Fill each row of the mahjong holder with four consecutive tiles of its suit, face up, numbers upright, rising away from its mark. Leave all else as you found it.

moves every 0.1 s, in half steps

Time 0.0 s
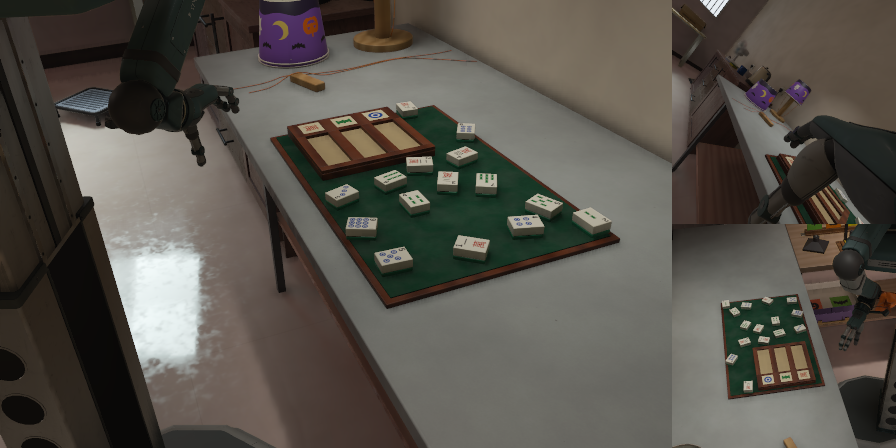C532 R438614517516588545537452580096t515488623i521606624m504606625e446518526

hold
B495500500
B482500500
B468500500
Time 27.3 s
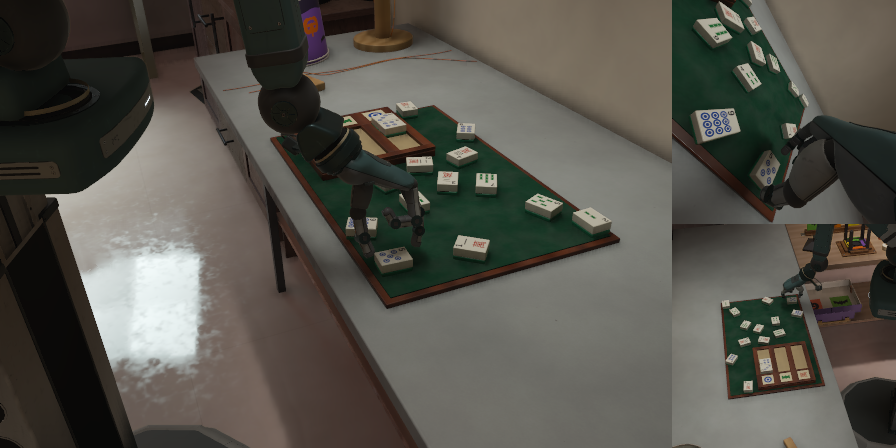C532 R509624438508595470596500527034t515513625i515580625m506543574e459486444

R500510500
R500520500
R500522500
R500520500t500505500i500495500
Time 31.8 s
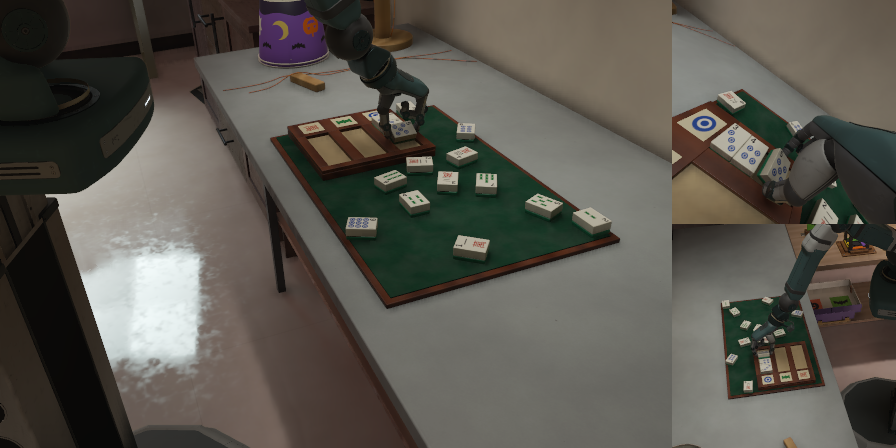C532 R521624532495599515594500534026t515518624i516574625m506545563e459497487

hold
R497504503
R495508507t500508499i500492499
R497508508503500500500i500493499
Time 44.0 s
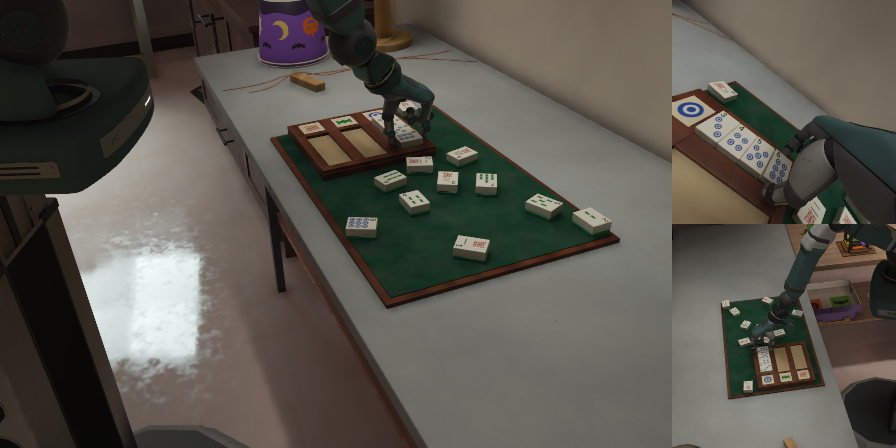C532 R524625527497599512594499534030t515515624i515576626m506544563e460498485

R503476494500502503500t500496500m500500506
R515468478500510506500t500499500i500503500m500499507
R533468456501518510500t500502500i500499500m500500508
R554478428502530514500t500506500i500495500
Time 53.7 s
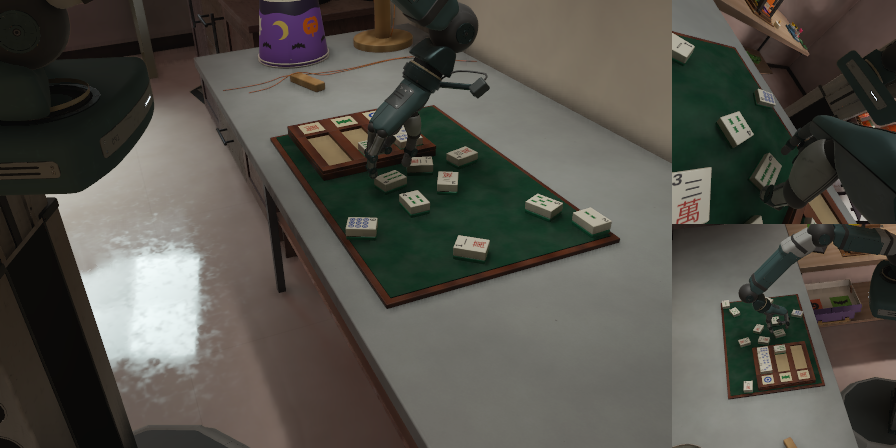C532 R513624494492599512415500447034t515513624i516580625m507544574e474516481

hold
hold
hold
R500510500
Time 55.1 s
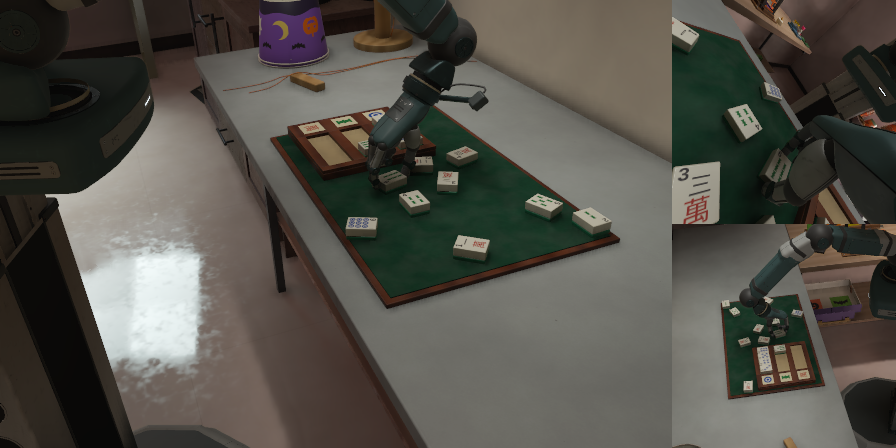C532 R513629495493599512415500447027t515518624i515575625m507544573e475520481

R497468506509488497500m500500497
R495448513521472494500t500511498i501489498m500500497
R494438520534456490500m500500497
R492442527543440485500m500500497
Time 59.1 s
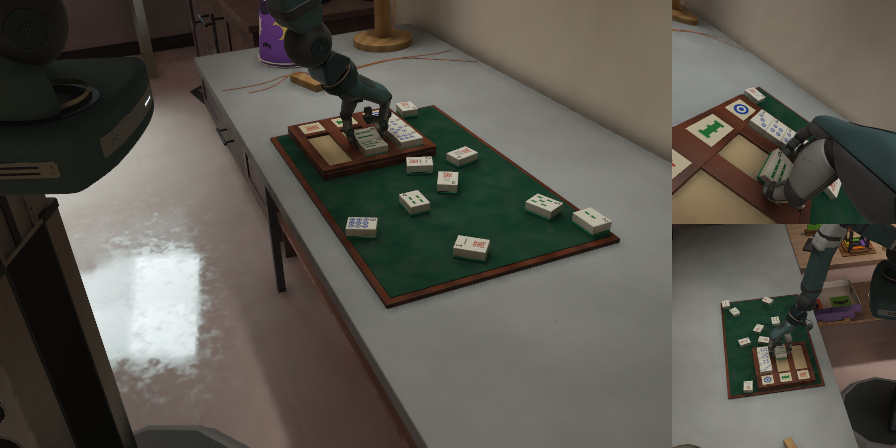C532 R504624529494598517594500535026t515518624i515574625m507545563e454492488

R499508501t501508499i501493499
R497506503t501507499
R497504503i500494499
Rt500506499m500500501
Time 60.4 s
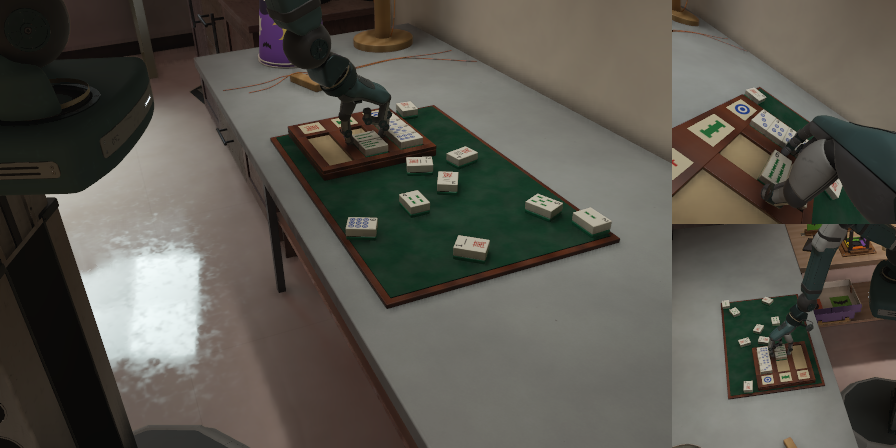C532 R504624529494598518594499535033t515514624i515579625m507545564e454492488

R519466482494498500500m500499506
R537462466489496497500t500501500i500499500m500499510
R561474446482492495500t500506500i501495500m500500507
R582490427476490495500t500504500i500496500m500500505
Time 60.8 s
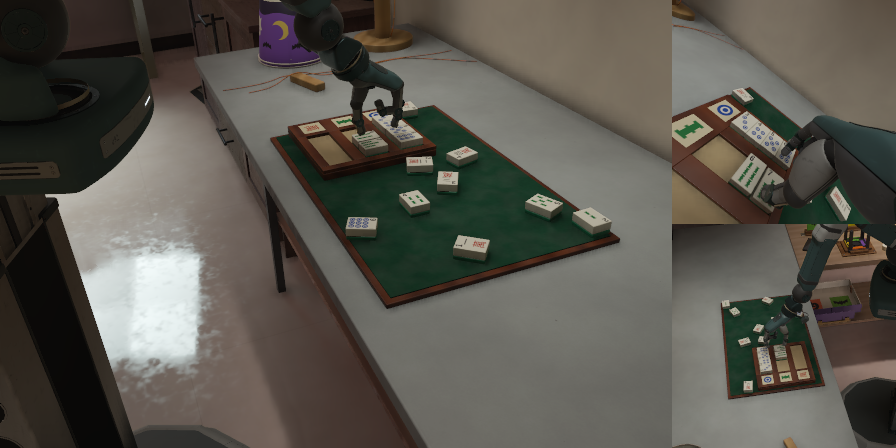C532 R512618522496599510593500538031t515515624i515578625m507543573e453488482

R594498416473488495500t500504500i500497500m500500501
R597500410472486496500t500499500i500499500m500500501
R598500409472484496500t500501500
R598500409473482498500
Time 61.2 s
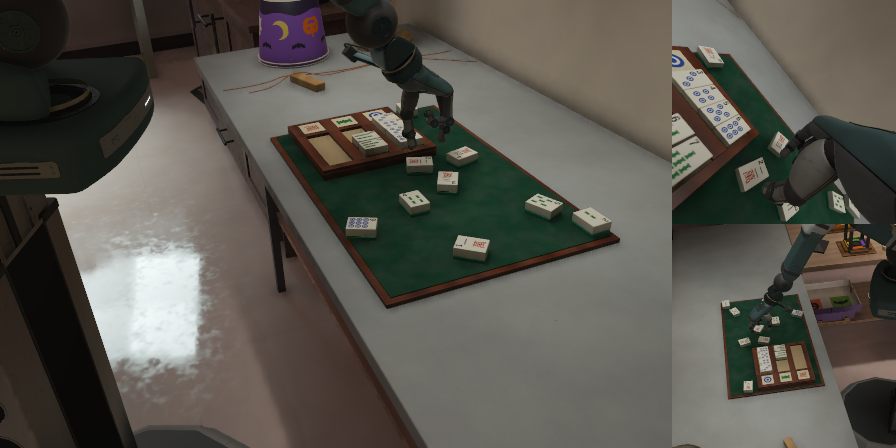C532 R532618504499599490588506547027t515518624i515575625m507543574e461492474

R598500409473480498500
R598500409475480499500
R597500407474478502500
R594502410474478502500
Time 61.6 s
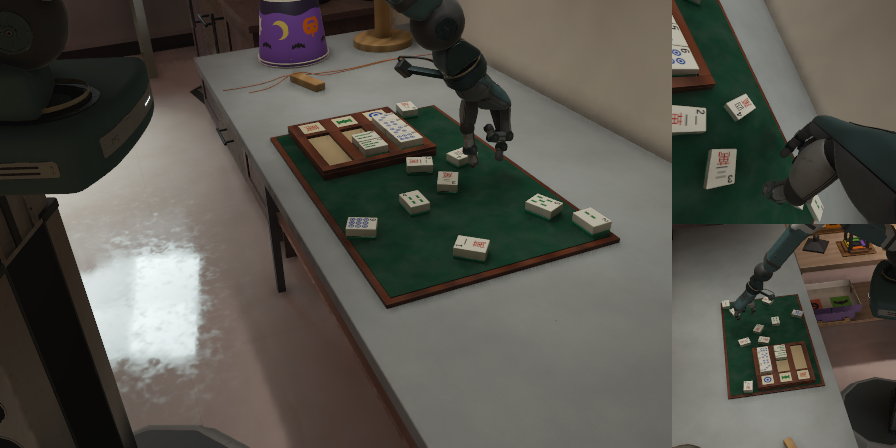C532 R553618484501596470580516557026t515519624i515575625m507543574e469500467

R585510418479478501500
R572516433482482501500
R547520456489488500500
R524520475494494500500
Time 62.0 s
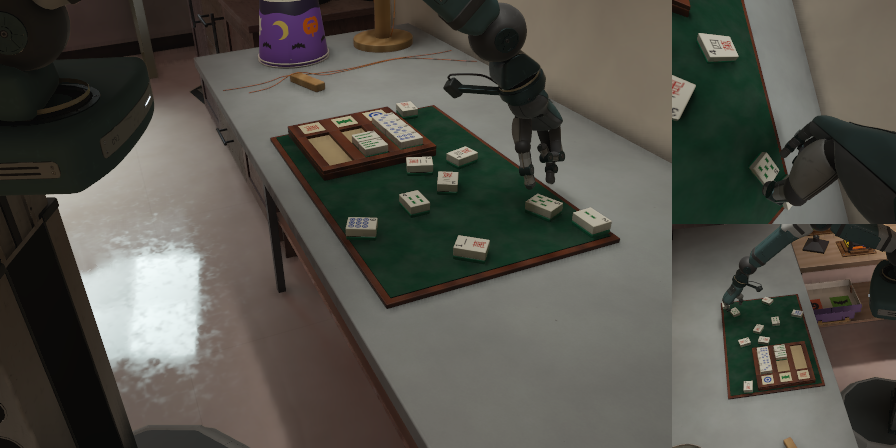C532 R568621470505591459572525565026t515519624i515575625m507543574e477512461

R507512490
R502506496
hold
hold
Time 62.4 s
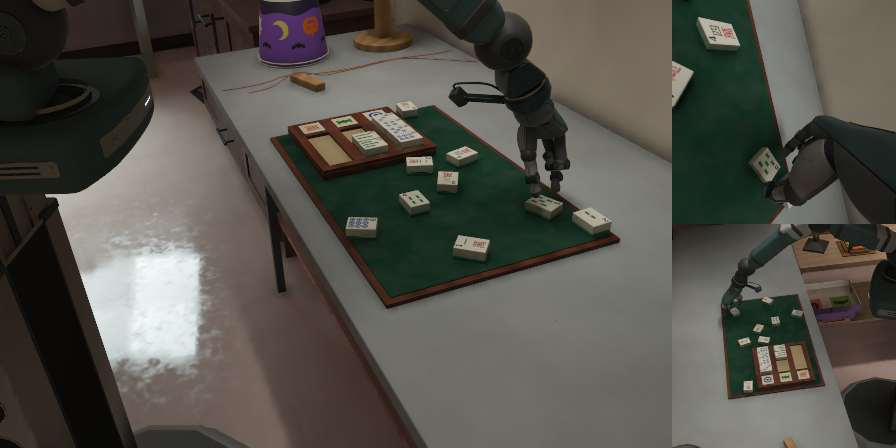C532 R569622469505591458571526565026t515519624i515575625m507543574e478514461

hold
R500512500
R500528500
R500534500
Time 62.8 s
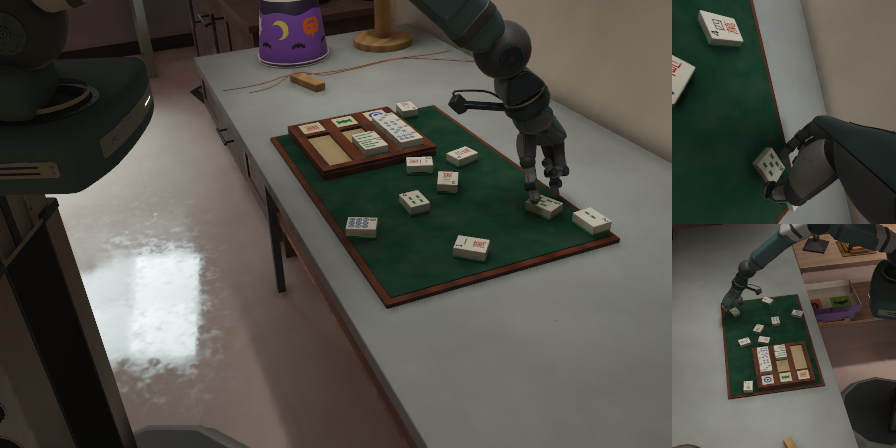C532 R569625469505591458571526565026t515519624i515575625m507543574e478516461

R500530500t500505500i500495500
R500518500
R500508500i500495500
R500504500t500504500i500495500
Rt500499500i500498500
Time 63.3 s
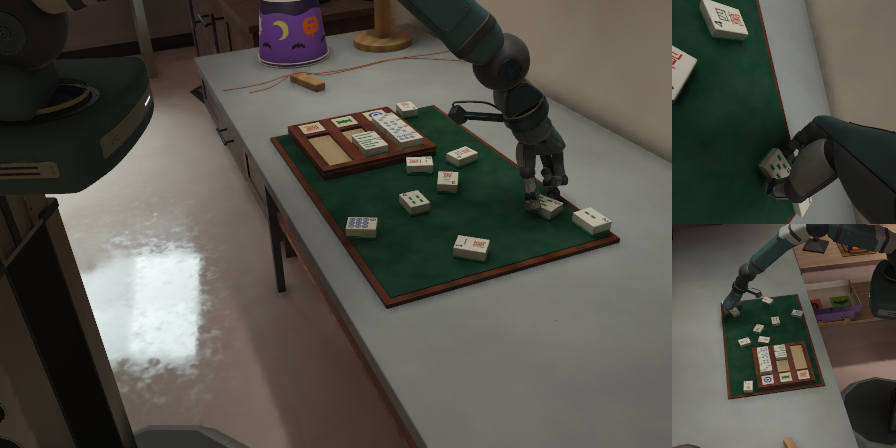C532 R570629469506591458571526565020t515522625i515570625m507543574e479519461

Rt500504499i501497499
R497500500t500508498i501493498m500500497
R493488504499496501500t501511498i502491498
R485470514497494500500t501508499i501493499m500500497
R465450535497486500500t501504499i501496499m500500497
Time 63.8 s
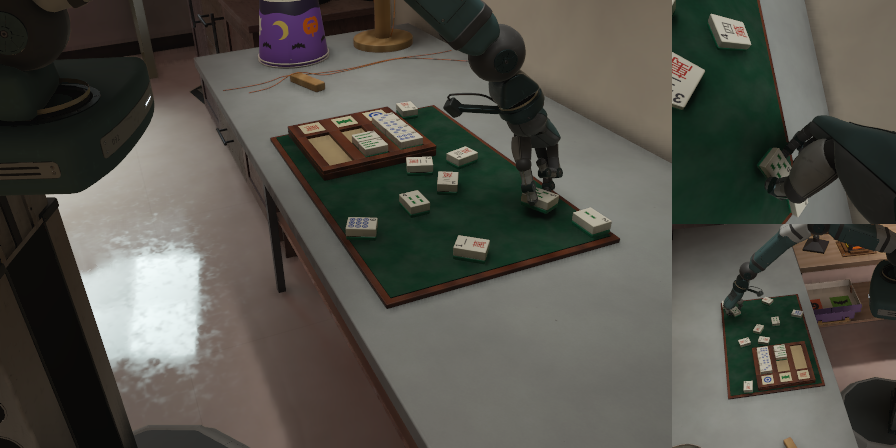C532 R567625471507590457569526567018t515524624i515570625m507544571e478516462

R446440556494478500500t500502500m500500497
R428448572492470500500t500503499m500500497
R418464582492466500500t500505499i500495499m500500497
R413482586490464501500t501507499i500494499m500500497
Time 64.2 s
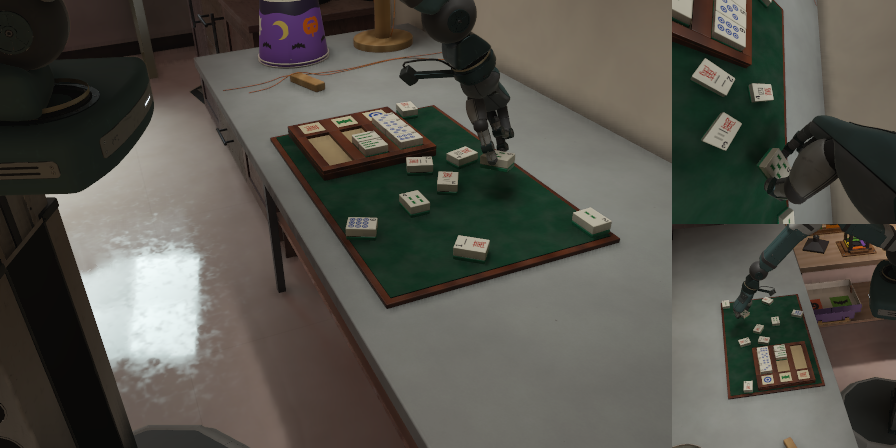C532 R552615487518587455553530580018t515523624i515569625m507544567e469501468

R412494587490462501500t501508499i500493499m500500497
R412500587492460500500t501508499i501492499
R412500587490460498500t501509498i502491498m500501498
R412500587490460498500
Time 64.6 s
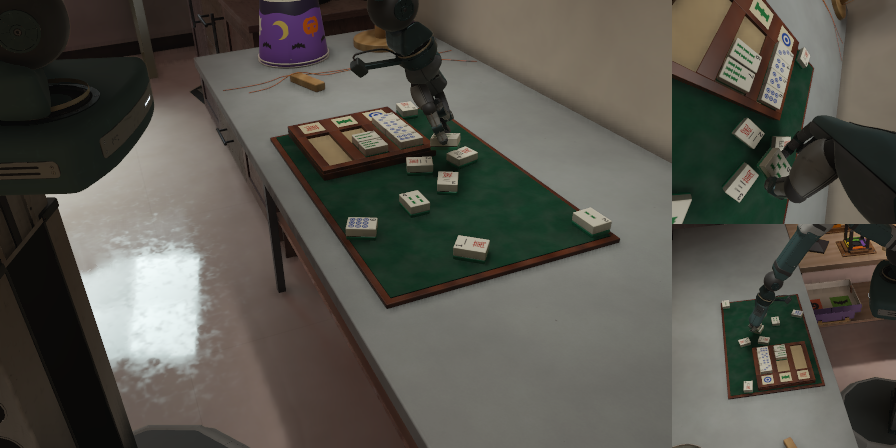C532 R534615505533584456527536589018t516524624i516569625m507544564e461493477

R412502587493460498500t501510498i501489498m500501498
R412502587492460497500
R412500587492458497500
R410500586492458497500
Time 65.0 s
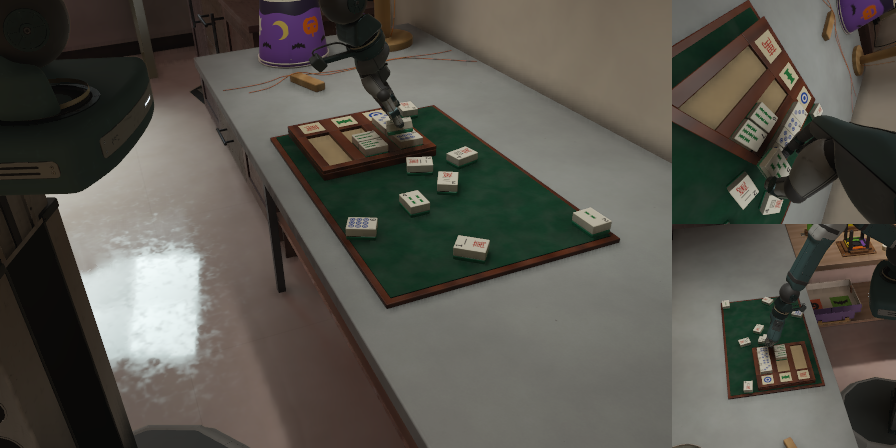C532 R516615523547580464500541591018t516524624i515569625m507545563e452489485

R413502583492458497500
R421506576494462497500
R434510564494468497500
R456512544496480498500
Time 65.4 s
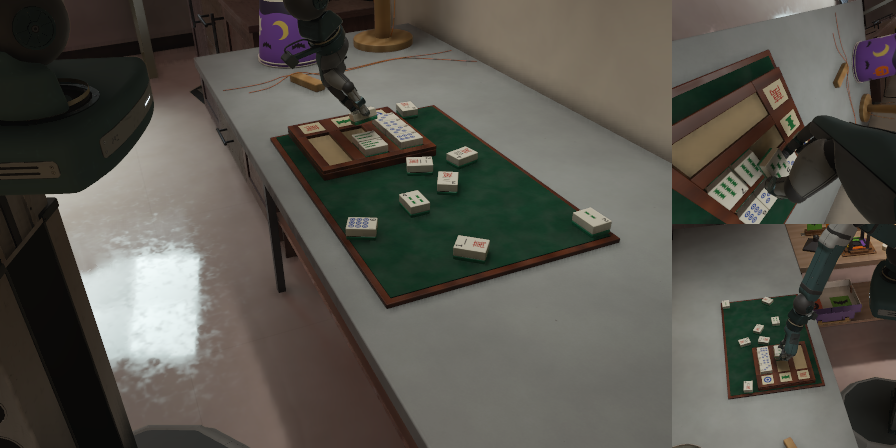C532 R502616536557578473479545587018t516524624i515569625m507545562e445488493

R475514523499490499500t501508499i501491498
R488510511500496500500t500505499i500494499m500500501
R496506504t500504499i500496499m500500502
Rm500499503
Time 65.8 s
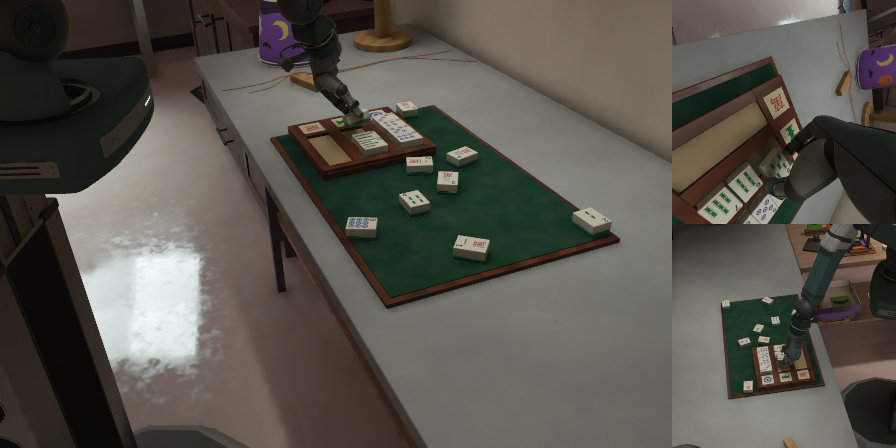C532 R499618540558577475475546585018t515524624i515569625m507545563e444489496

hold
Ri501495499m500500502
hold
R500500500
R501510499499498501500
R501518499496496501500
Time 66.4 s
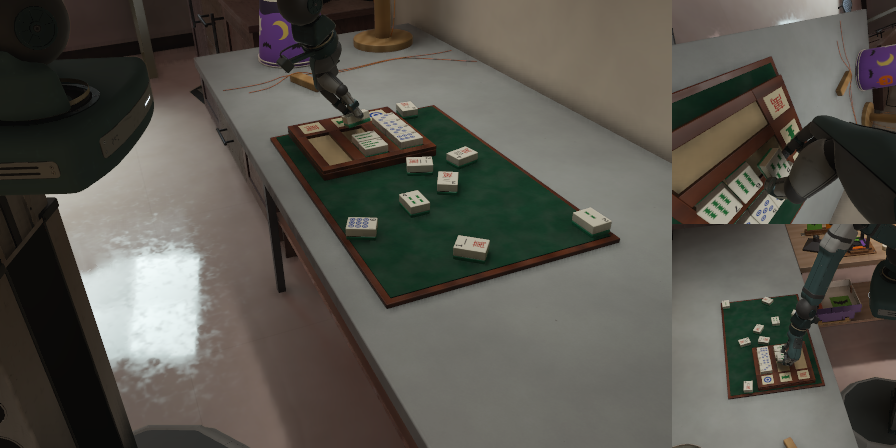C532 R499619540558577475475546585018t515524624i515569625m507545566e445490496

R503522500
R500522500
R497514497
R496506498499500501500
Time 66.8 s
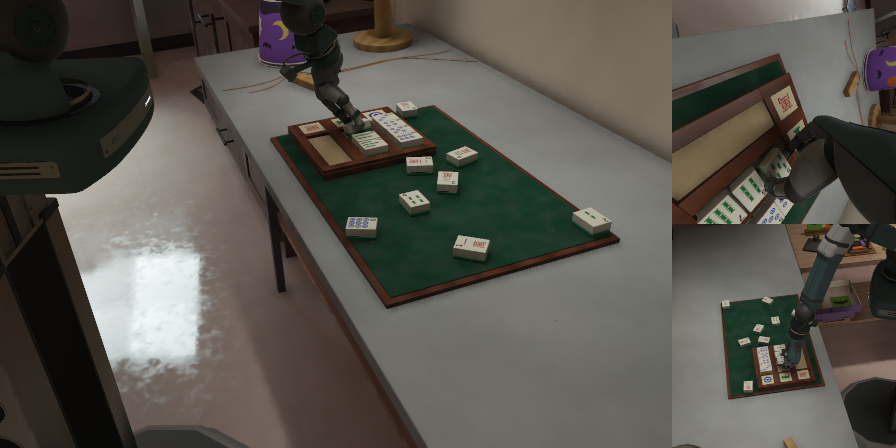C532 R499623539558577475474547584018t515524624i515569625m507545566e446492498

R501504501488500511500
R507506505479500522500
R507506505484500518500
R503504503i501494499
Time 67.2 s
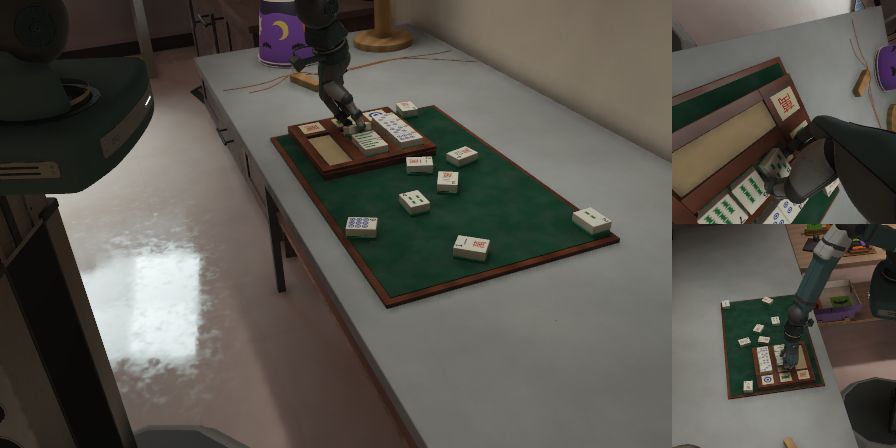C532 R500624540551580467469553579018t515524624i515569625m507545566e448495499

Ri501495499
R501500499500500500500
hold
hold
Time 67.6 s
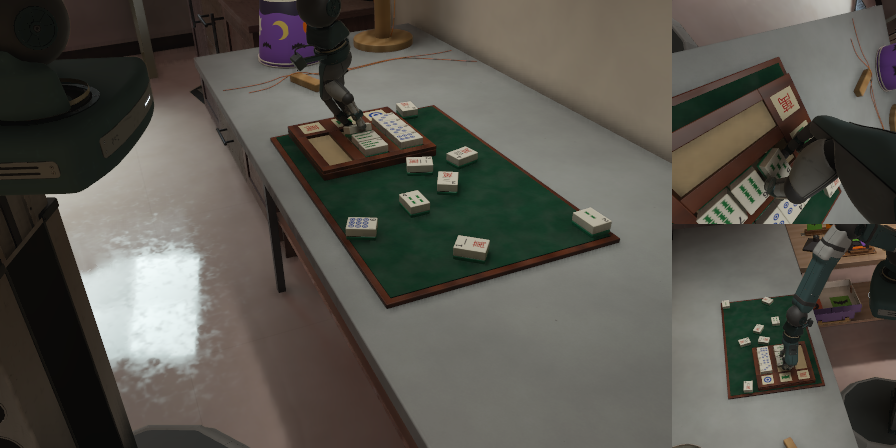C532 R500625540550580466468553579019t515523624i515569625m507545566e448496499

Rt500504500i500497500
R499498499t500501500i500499500
Rt500499500i500501500
R500496500t500497500i500503500
R500486500t500497500i500503500
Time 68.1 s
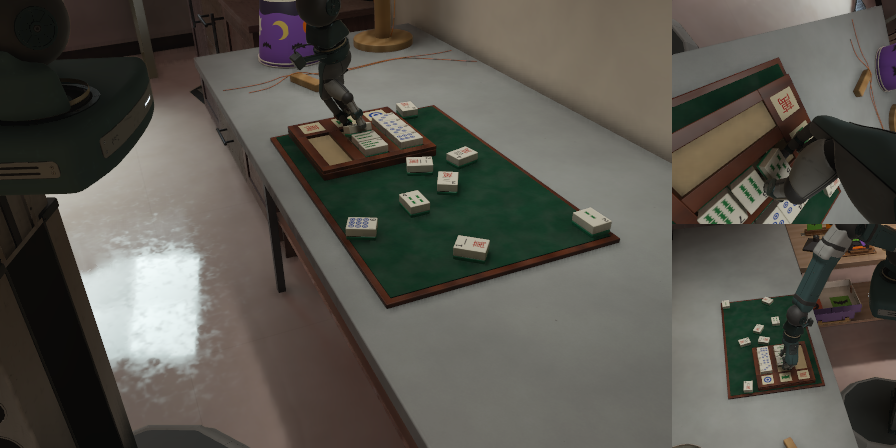C532 R500624540550580466468553579022t515521624i515571625m507545566e448495499

R501472499500502500500t500501500i500499500
R503460492501506501500t500498500i500503500m500499503
R508454479504516502500m500499505
R520466451507536505500t500497500i500504500m500500506
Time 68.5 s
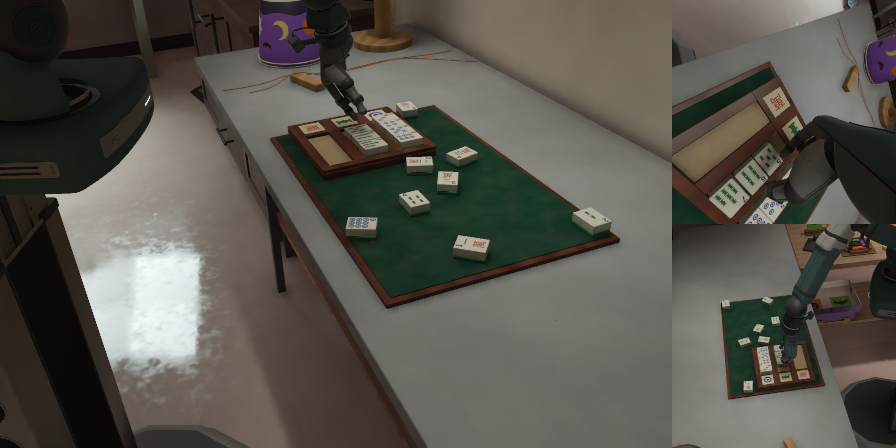C532 R500617538547581464472552581024t515520624i515574625m507544569e446490496

R531480422511558506500m499500504
R542492398515578508500m499500503
R548498382520590506500
R550498375521594505500m500500501
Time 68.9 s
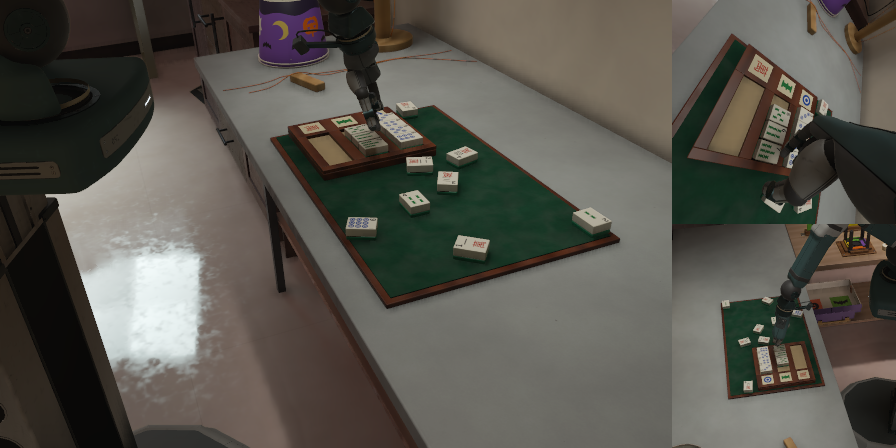C532 R508614514516588455525540588027t515518624i515576625m506544574e450486485

R550498372522596507500
R550500369522598507500
R550504369523596504500
R543518378521586502500
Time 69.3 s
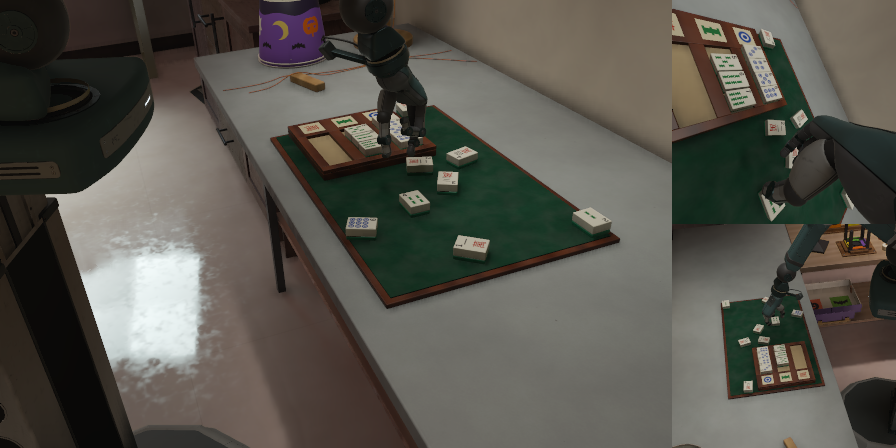C532 R517615489485595471577529556027t515518624i515576625m506544574e455485471

R535530397518572499500
R524534432513546499500
R513528461506524500500
R505516482
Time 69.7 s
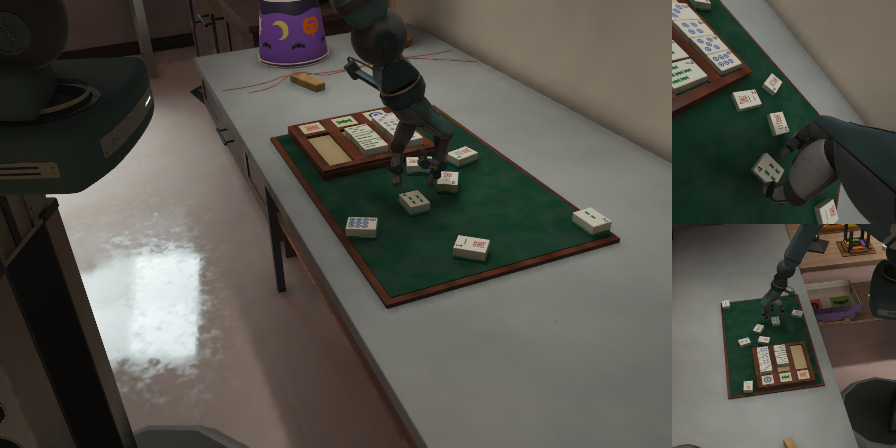C532 R521621477477596485591526532027t515518624i515576625m506544574e461488463

R502508493
hold
hold
hold
R500514500
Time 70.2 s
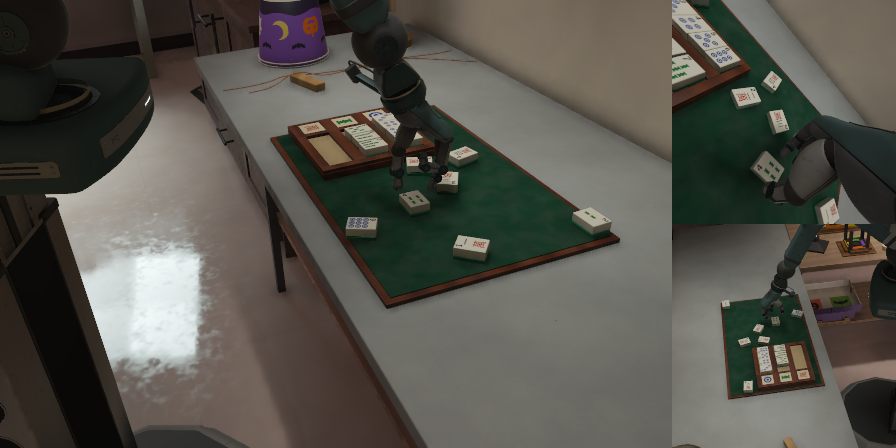C532 R521622476478596484591526532027t515518624i515576625m506544574e461489463

R500528500
R500534500
R500530500t500505500i500495500
R500520500
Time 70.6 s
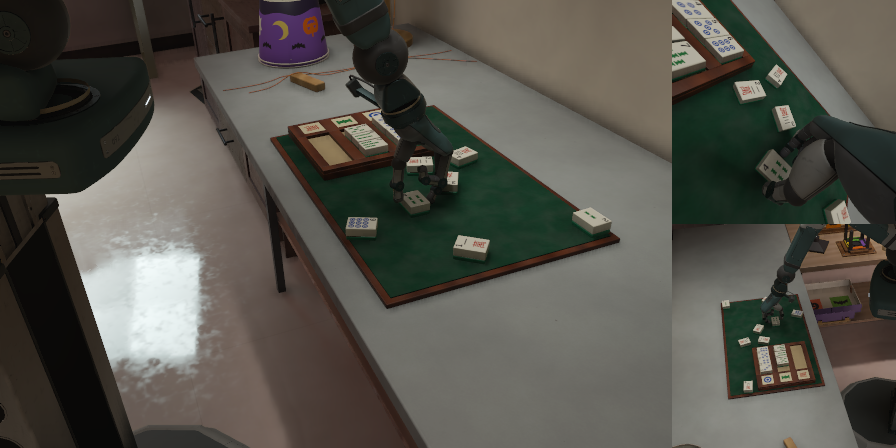C532 R521628476478596484591526532025t515519624i515575626m506544574e465493464

R500510500t500505500i500495500
Rt500504500i500495500
Rt500504500i500495500
Rt500501500i500498500
R496502498501502501500t501505499i501495499m500500499
